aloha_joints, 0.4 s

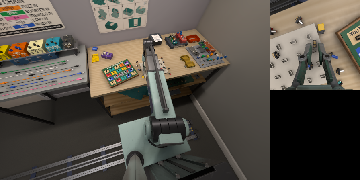R joints 12 87 125 61 2 -106 5, 606 -115 57, -32 10 -94, 30 96 0, 16. Torso joints 687. Base. Camera 18 152 790, 47 -13 -87, -27 -96 0
[0.216, 1.513, 0.125, 0.061, 0.033, -1.855, 0.087, 0.16, 0.687, 0.000, 0.000, 0.000]

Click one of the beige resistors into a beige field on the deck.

[0.216, 1.476, 0.126, 0.063, 0.031, -1.828, 0.078, 0.16, 0.687, 0.000, 0.000, 0.000]
